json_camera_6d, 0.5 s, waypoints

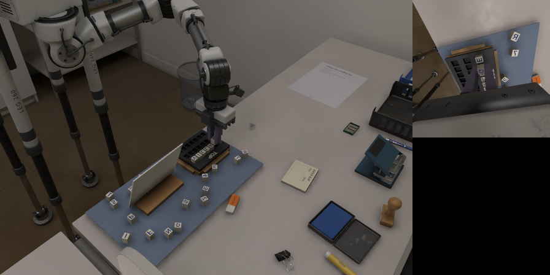R 25 0 1029, -1 76 65, 76 43 -49, 15. Camera 1494, 1 -76 -65
{"arm": {"position": [0.025, 0.000, 1.029], "rotation": [0.654, -0.490, 0.576, 0.756, 0.432, -0.491], "gripper": 0.015}}

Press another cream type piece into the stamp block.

{"arm": {"position": [0.025, 0.013, 1.040], "rotation": [0.660, -0.484, 0.574, 0.751, 0.437, -0.495], "gripper": 0.000}}
